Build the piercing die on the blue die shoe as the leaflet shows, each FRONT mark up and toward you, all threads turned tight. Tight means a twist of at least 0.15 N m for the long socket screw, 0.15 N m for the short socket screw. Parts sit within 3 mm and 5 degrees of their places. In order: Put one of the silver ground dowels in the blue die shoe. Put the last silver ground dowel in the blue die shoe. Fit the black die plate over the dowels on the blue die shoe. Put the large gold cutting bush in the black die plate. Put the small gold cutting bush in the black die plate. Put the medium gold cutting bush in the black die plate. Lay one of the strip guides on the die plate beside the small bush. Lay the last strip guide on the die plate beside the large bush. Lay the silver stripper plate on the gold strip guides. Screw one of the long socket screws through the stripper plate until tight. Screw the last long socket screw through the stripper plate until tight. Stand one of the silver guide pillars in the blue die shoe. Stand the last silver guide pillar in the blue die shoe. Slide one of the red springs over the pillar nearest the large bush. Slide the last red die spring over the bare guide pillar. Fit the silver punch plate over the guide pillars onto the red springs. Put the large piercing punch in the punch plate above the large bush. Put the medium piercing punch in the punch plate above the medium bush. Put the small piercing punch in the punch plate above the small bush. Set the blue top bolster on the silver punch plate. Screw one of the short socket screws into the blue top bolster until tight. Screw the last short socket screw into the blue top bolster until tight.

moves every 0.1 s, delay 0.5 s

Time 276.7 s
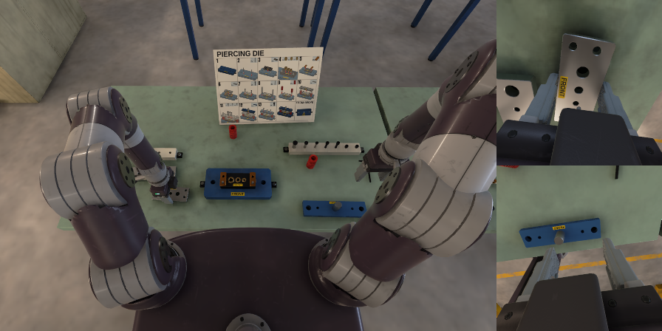C561 R594671332500600500600500502062e575552304 L429713339500600500493500400056e433589324 E499561

L538485497500453500500
L537488496500454500500
L536490496501454500500
L536491495501453500500
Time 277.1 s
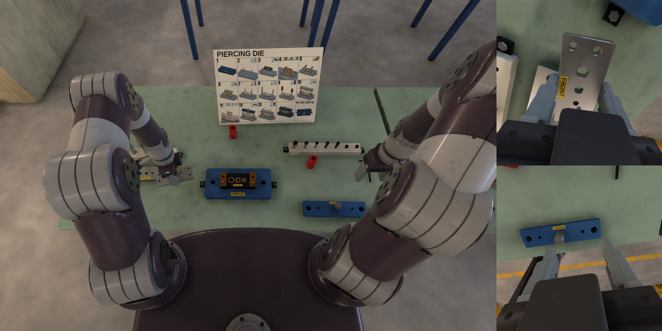C561 R594671332500600500600500502062e575552304 L436701351499600500532500405056e440580325 E499561

L536492494500454499500
L535493494500454499500
L533495494501453500500
L532496496501453500500
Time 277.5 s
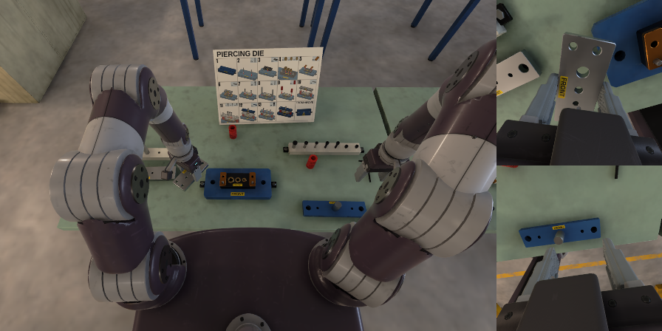C561 R594671332500600500600500502062e575552304 L452696350499600500587501451056e451574324 E499561

L531497497500454500500
L529498499500454500500
L529500501501454500500
L527502501501454499500
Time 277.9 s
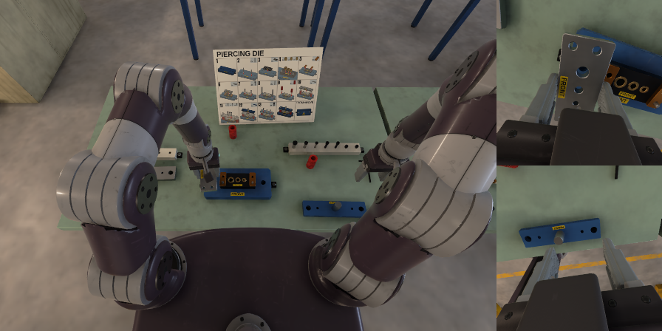C561 R594671332500600500600500502062e575552304 L470694347499600500595501530056e465572321 E499561

L524503502501456499500
L517507502501467500500
L510509501501481500500
L504506500501490500500
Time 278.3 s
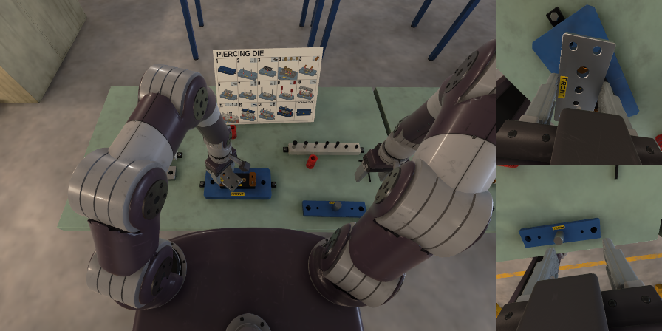C561 R594671332500600500600500502062e575552304 L482694347499600499559501581056e471573320 E499561

hold
hold
L500497499
hold
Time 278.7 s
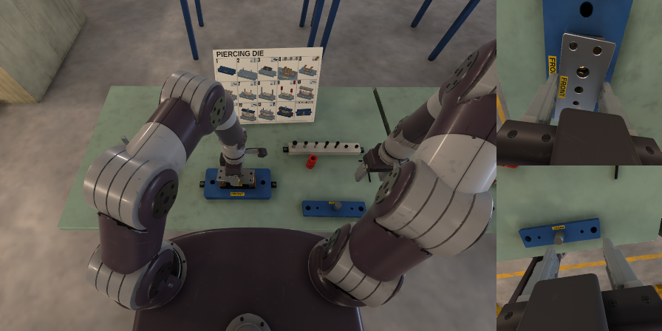C561 R594671332500600500600500502062e574552304 L491698348499600500503501600056e479578321 E499561

L500500499500500499500
L499503499
L499504499
L499502499
L499500499
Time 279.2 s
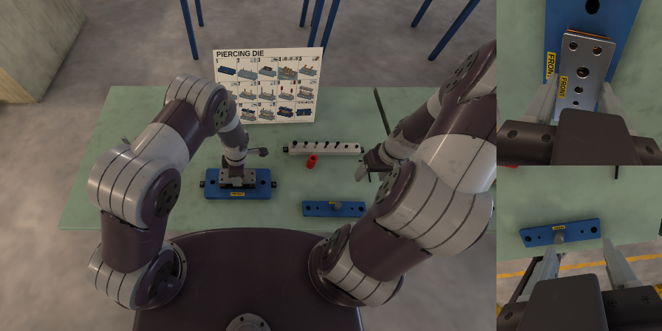C561 R594671332500600500600500502062e575552304 L492699348499600500501500600056e479578321 E499561

hold
hold
hold
hold
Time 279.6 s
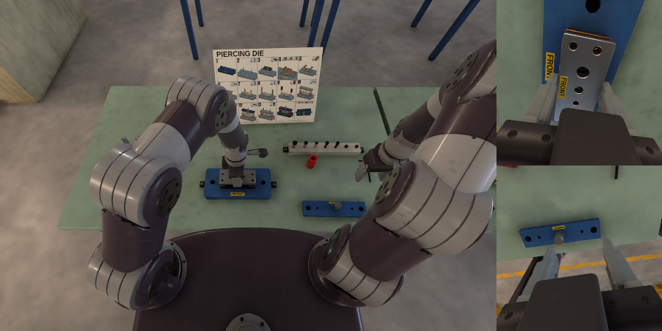C561 R594671332500600500600500502062e575552304 L492701348500600500501500600056e479580322 E499561

hold
L498497499
hold
hold
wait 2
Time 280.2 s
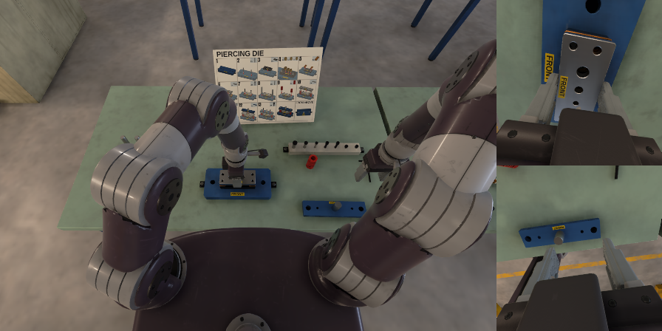C561 R594671332500600500600500502062e575552304 L492702348500600500501500600056e479581322 E499561

L499500498
L499502498
L499501499
hold
hold
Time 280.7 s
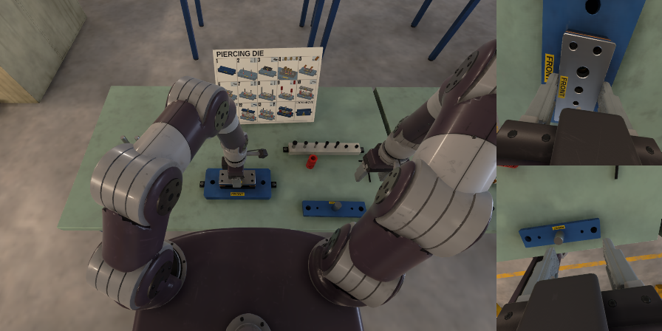C561 R594671332500600500600500502062e575552304 L492701348500600500501500600056e479581322 E499561

L499500499500500500510
L499500499500500500507
hold
hold
hold
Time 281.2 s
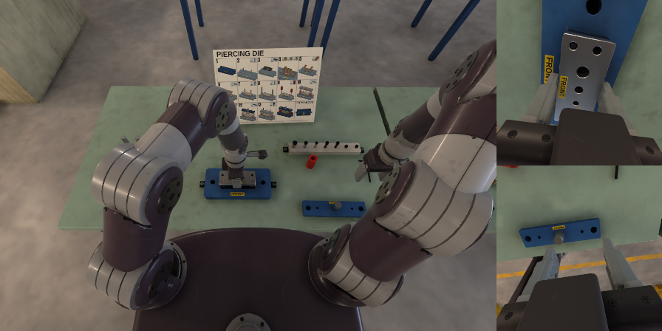C561 R594671332500600500600500502062e575552304 L492703348500600500501500600056e479582322 E499561

hold
R495500515500490500466 L499488499
R490501533500480500500 L497476499500502500500
R487504545500474500500 L488465497500507500500
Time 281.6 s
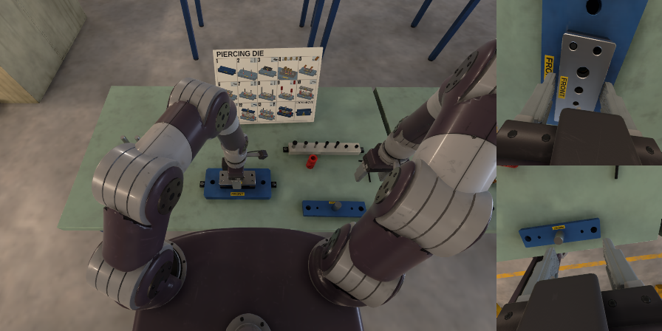C561 R594671332500600500600500502062e575552304 L492703348500600500501500600063e480582322 E499561

R485506553500472500500 L478458494499513500500
R483509556500471499500 L465459491499520500500
R483512554501472500500 L454465489499524500500
R484517554501473500500 L448471487499526500500
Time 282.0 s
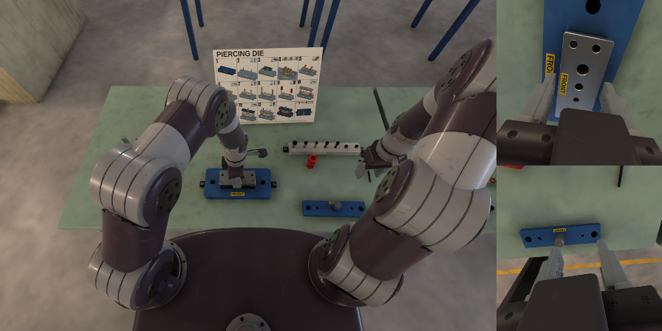C561 R592671337500600500599500512033e574553306 L492699348500600500501500600063e479580322 E499561

R486523552501473500500 L446476486499527500500
R488531545502475500500 L443481486499527501500
R490536535502479500500 L443485486499527501500
R493534522502486500500 L442487485499527501500e468492485
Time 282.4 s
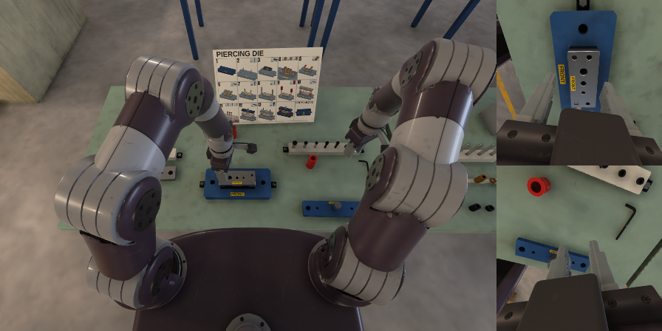C561 R587675360500600499585501552028e570562319 L480682346501600501525499597063e471565315 E499561

R497526509502493500500 L442490485500527501500e470495485
R499513501 L441492485500527501500
R500502499 L441494485499528501500
R500500499 L440498485499530501500
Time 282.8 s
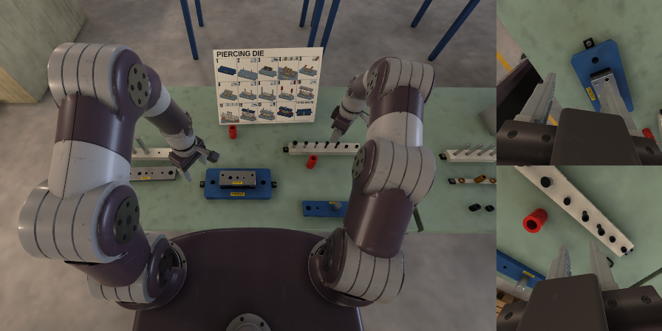C561 R581689383500600498556502583028e567585335 L453672340501600500566499575063e452553306 E499561

L443501487500529501500
L454505489500525501500
L468508491500519502500
L483506494499511502500
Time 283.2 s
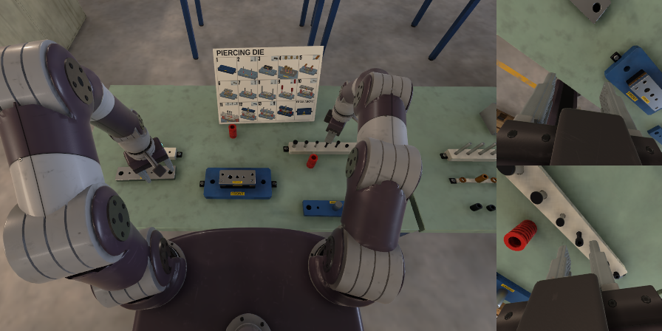C561 R580695386500600500551501586028e567591337 L430667335501600501589498546063e442550301 E499561

L495502497
hold
hold
hold
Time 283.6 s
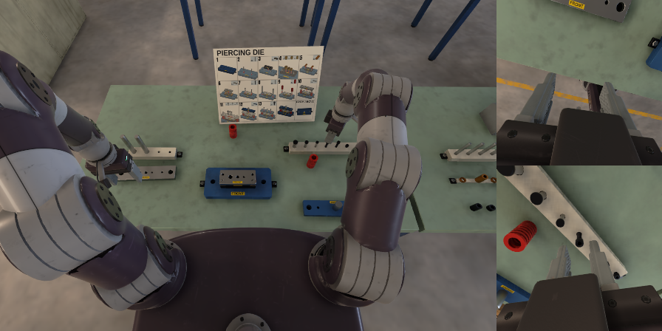C561 R581695386500600500551500586028e567591337 L409669330502600501600498507063e429552299 E499561

hold
R499499499
R499498499 L501499499
hold
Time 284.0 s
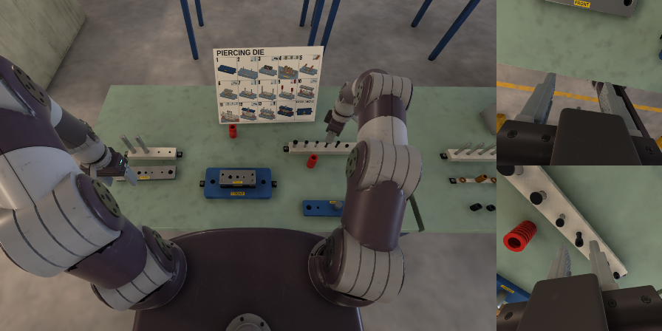C561 R581695386500600500551500586028e567591337 L406670329500600500600500501063e426553299 E499561

R500499499
hold
hold
R500507499
R501515499499500500500
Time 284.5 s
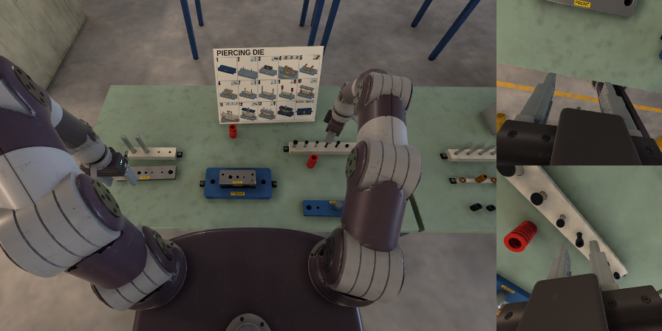C561 R580695386500600500551500586028e567590337 L406670329500600499600500501063e427553299 E499561

R501516499
R500513499
R500507499
hold
hold
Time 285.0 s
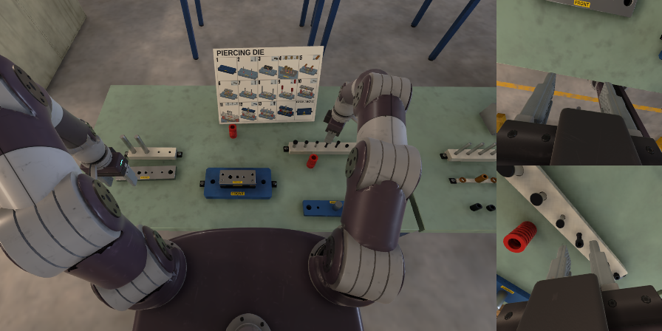C561 R580697386500600500551500586028e567592337 L406670329500600500600500501063e427553299 E499561

R500499499501500500471
R500499499
hold
hold
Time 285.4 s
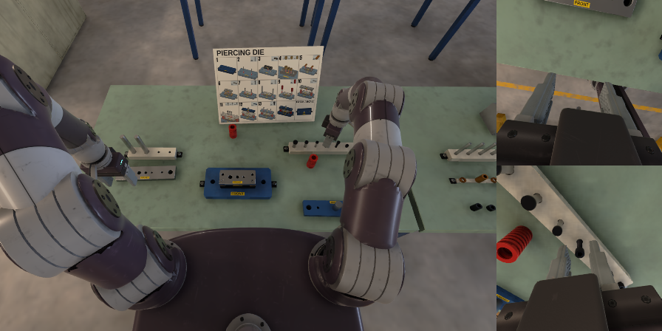C561 R580703386500600499551501586028e567597338 L406670329500600499600500501063e427553299 E499561

hold
hold
R500489499
R499478499
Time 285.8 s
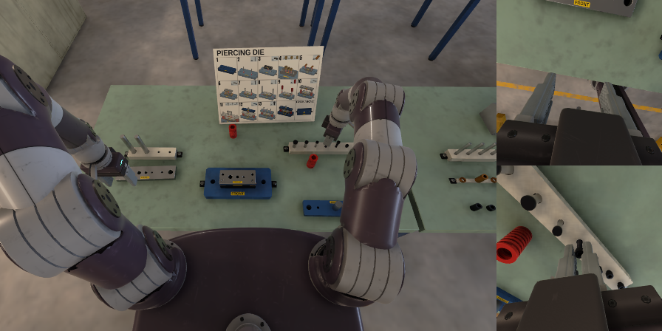C561 R580703386500600500551500586011e567597338 L406670329500600499600500501063e427553299 E499561

R496470497499497500500
R489467495499491500500
R474466490500480500500
R459468484500470501500
R450472481499466501500
R447479480499466500500
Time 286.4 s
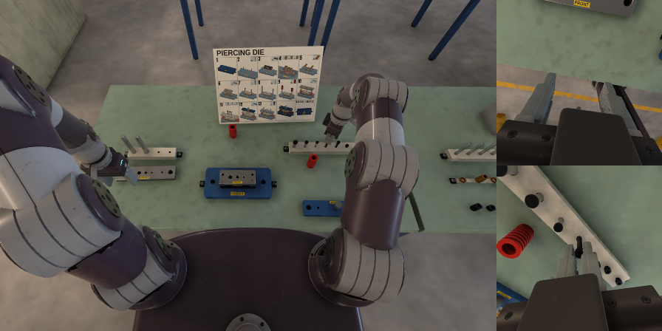C561 R580698386500600500551500586011e567593337 L406670329500600499600500501063e427553299 E499561

R445485479499466500500
R444489479499467501500e468480492 Le500500500
R444492479500467501500
R445494479500467501500
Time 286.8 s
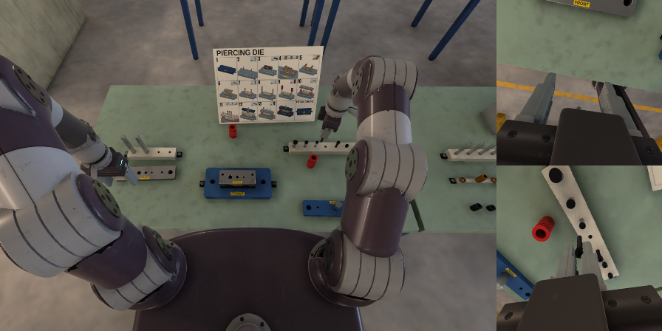C561 R566682381500600500518500598011e556574332 L406670329500600499600500501063e427553299 E499561

R444496478499467501500
R443497478500467501500
R444498478500467501500
R443500478500466501500
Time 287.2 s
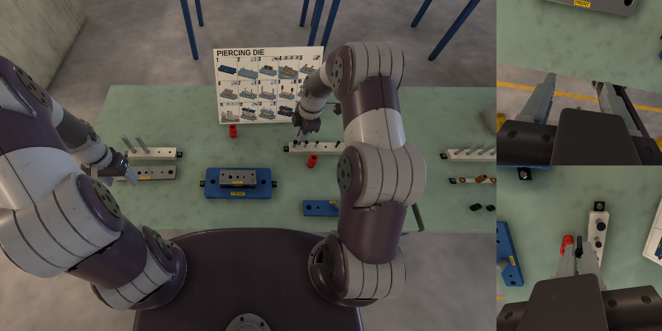C561 R545677374500600500473501596011e546567328 L406670330500600499600500501063e427554299 E499561

R444504478500466501500
R445506478500465501500
R445510479500463501500
R449514481500464500500
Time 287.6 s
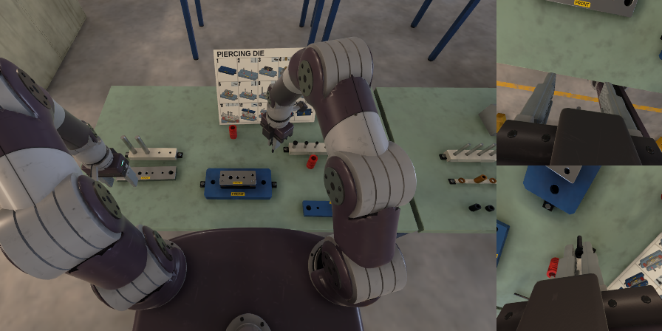C561 R518676364500600500426500567011e528564322 L406671330500600499600500501063e427554299 E499561

R464518486500473501500
R480519491500484501500
R493512496500493501500
R499504498
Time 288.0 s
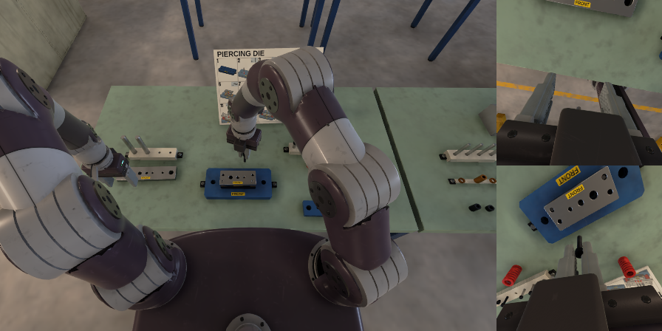C561 R496677356501600500404501527011e517565318 L406671330500600499600500501063e427554299 E499561

hold
hold
R501504500
R501509500
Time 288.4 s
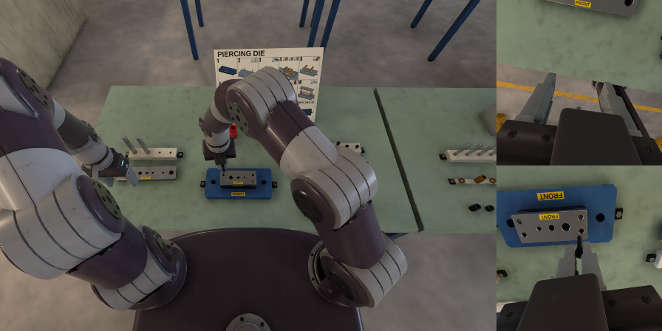C561 R480686350501600500401501486011e506574316 L406671330500600500600500501063e428554299 E499561

R502508500
R502505499
R501503499
hold
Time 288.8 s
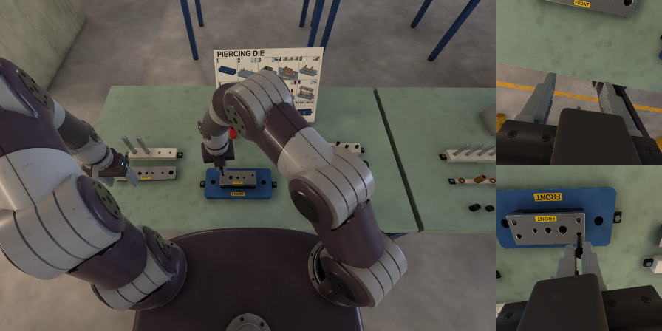C561 R479686350500600500401500486011e505574316 L406671330500600500600500501063e427554299 E499561

hold
hold
hold
hold
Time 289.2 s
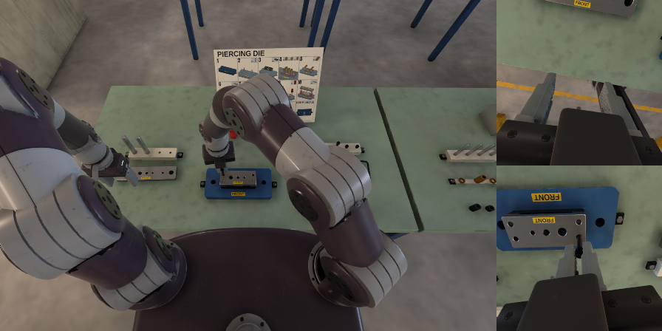C561 R480690350500600500401500486011e505576317 L406671330500600499600500501063e428554299 E499561

R502499499
hold
R502499499
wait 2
R501511498
R501522498
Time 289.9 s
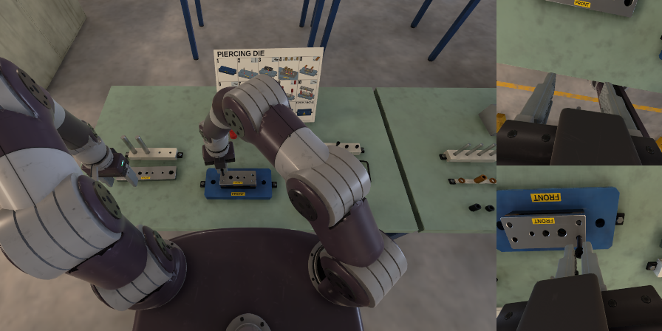C561 R480690350500600500401500486011e505577318 L406671330500600499600500501063e428554299 E499561

R501521499
R501514499
R501507499
hold
hold
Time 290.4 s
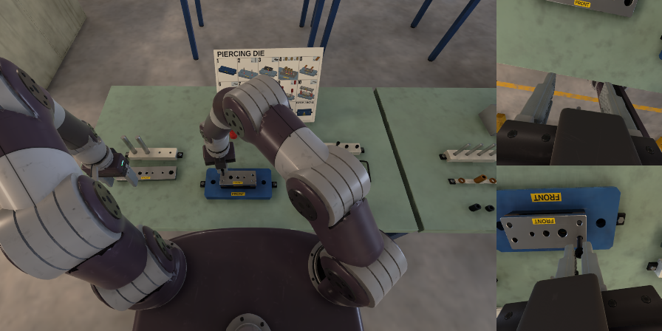C561 R480692350500600500401500486011e504578318 L406671330500600500600500501063e427554299 E499561

hold
R501500499500525500500
R501500499500550500500
R501500499500557500500 L501499499
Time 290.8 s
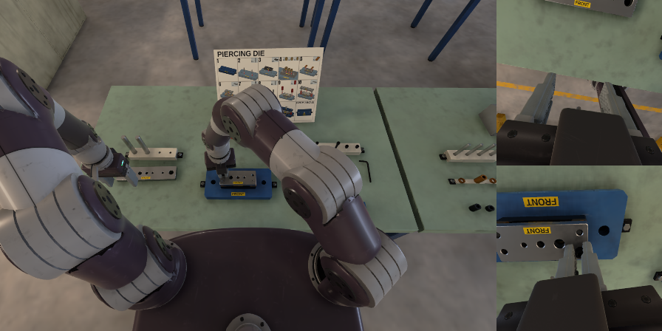C561 R480699350500600500401500485011e503584320 L406671330500600500600500501063e428554299 E499561

R501500499500558500500
R501500499500558500500
R501500499500558500500
R501500499500559500500
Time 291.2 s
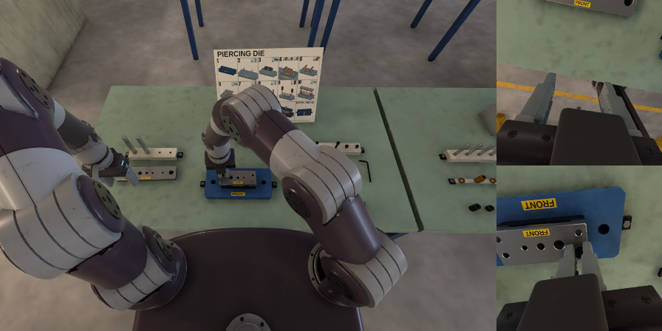C561 R480699350500600500400500502011e503584320 L406671330500600500600500501063e427555300 E499561

R501500499500559499500
R502500499500558500500
R502500499500558500500
R502500499500558500500
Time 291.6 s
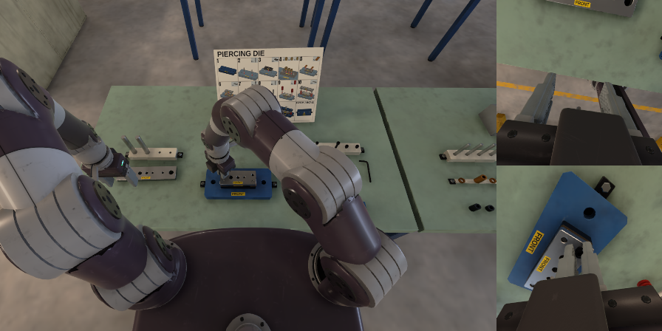C561 R480699350501600500438501578011e503584320 L406671330500600500600500501063e427555299 E499561

R502500499500559500500
R502500499500558500500
R502500499500558500500
R502500499500558500500
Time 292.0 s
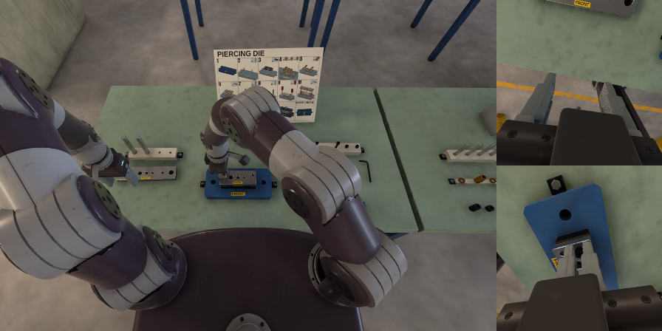C561 R480699350501600499523500597011e503584320 L406671330500600500600500501063e428554299 E499561

R502500499500557500500
R502500499500557500500
R502500499500558500500
R502500499500558500500
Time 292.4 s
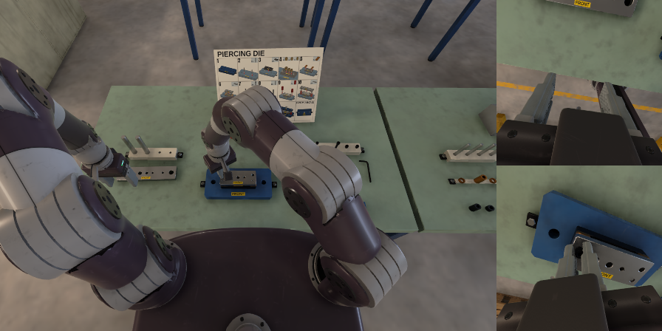C561 R480699350501600498590500543011e503584320 L406671330500600500600500501063e428554299 E499561

R502500499500558500500
R502500499500558499500
R502500499500558499500
R501500499500557500500
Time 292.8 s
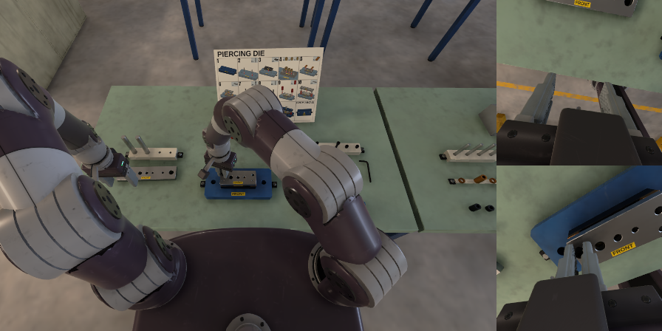C561 R480699351500600498590499456011e504584320 L406671330500600500600500501063e428554300 E499561

R501500499500553500510
R501500499500533500506
hold
hold
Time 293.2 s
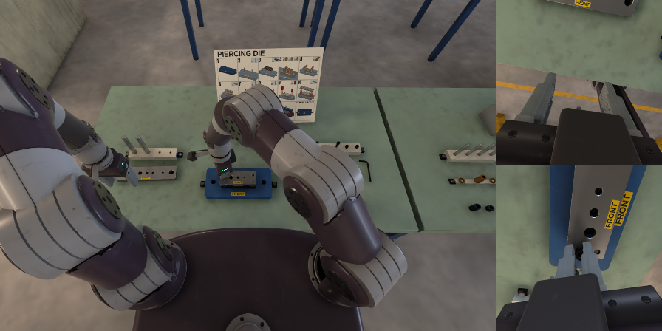C561 R480699350499600499520499402011e504584320 L406671330500600500600500501063e428554300 E499561

hold
hold
hold
hold
